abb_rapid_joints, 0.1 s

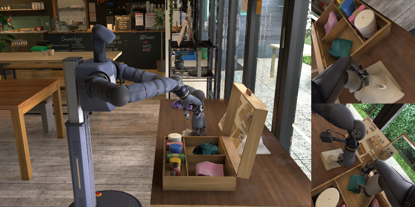R joints 101 62 -97 106 85 -55 17, 562 -238 204, 0 0 -100, 86 50 1, 26, tips 15 26 124, 24 67 126, 6 67 125, -10 40 66, -22 39 60. L joints 78 -12 -84 35 85 -76 -45, 592 -92 47, 0 41 -91, 1 91 41, 4, tips 14 -28 126, 24 -48 125, 2 -47 125, -10 -43 56, -22 -42 51. Torso joints 683. Base. Camera 472 -1739 743, -6 95 -30, 100 6 -2
T_ROB_R: MoveAbsJ [100.5,61.5,-97.1,105.9,85.3,-54.6,17.0], vmax, fine, tool0;
T_ROB_R: g_MoveTo 26.1;
T_ROB_R: Set_thumb [15.2,26.2,124.2];
T_ROB_R: Set_index [23.7,67.1,125.6];
T_ROB_R: Set_middle [6.1,67.5,125.4];
T_ROB_R: Set_ring [-10.3,40.4,65.7];
T_ROB_R: Set_little [-21.6,38.7,59.8];
T_ROB_L: MoveAbsJ [77.8,-12.3,-83.7,34.6,85.3,-76.0,-45.4], vmax, fine, tool0;
T_ROB_L: g_MoveTo 4.4;
T_ROB_L: Set_thumb [13.7,-28.2,126.0];
T_ROB_L: Set_index [23.8,-47.9,125.0];
T_ROB_L: Set_middle [2.4,-47.3,124.7];
T_ROB_L: Set_ring [-9.7,-43.4,55.6];
T_ROB_L: Set_little [-22.0,-42.0,51.0];
Set_torso [683.2];
Set_base [0.0,0.0,0.0];

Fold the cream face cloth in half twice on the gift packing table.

T_ROB_R: Set_thumb [15.1,26.3,124.2];
T_ROB_R: Set_index [23.6,67.3,125.8];
T_ROB_R: Set_middle [6.0,67.4,125.4];
T_ROB_R: Set_little [-21.3,38.7,59.9];
T_ROB_L: MoveAbsJ [77.7,-11.8,-83.6,35.5,85.2,-75.7,-45.1], vmax, fine, tool0;
T_ROB_L: g_MoveTo 0.0;
T_ROB_L: Set_thumb [16.9,-58.1,115.8];
T_ROB_L: Set_index [20.3,-37.3,120.0];
T_ROB_L: Set_middle [4.8,-38.5,119.9];
T_ROB_L: Set_ring [-9.8,-43.6,55.4];
T_ROB_L: Set_little [-21.4,-41.2,51.4];
